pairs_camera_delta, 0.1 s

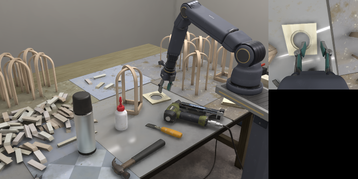R 172 -3 1572, -11 75 66, 90 -21 39, 46. Camera 736, -1 -90 -44

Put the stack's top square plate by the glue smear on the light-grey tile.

position x=+14 y=-21 z=-40 rotation rx=-0.4 ry=-0.1 rz=+0.3 grip=+40
